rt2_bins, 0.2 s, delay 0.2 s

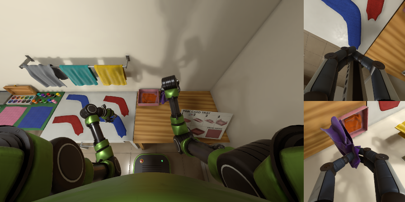R 605 -104 396, 55 26 -79, 12 91 39, 0, tips 0 -7 142, 12 10 145, -12 11 145. L 416 318 251, 5 2 -100, 42 -91 0, 0, tips 0 3 144, 12 -4 147, -12 -5 146. Base. Head 0 57. Camera 103 1 1020, 54 0 -84, 0 -100 0

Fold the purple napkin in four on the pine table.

0 128 136 126 148 130 110 255 128 128 128 128 128 128 128 128 128 132 134 126 128 128 128 255 128 128 128 128 128 128 128 128 128 128 128 128 128 128
